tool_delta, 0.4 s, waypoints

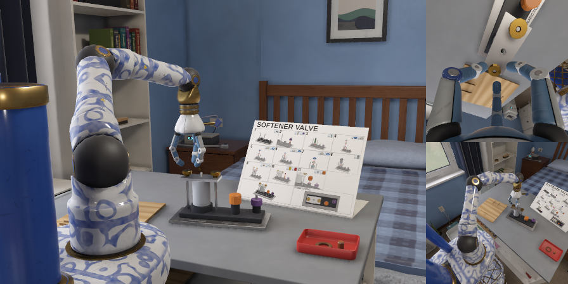R -75 324 1389, 0 100 0, -32 0 -95, 41, tips 0 -28 146, 24 14 147, -25 14 146. Base. Camera 510, 0 19 98, 100 2 0

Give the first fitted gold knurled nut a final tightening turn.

R527499496500500393501t500501500i501500500m500500500 B500500500
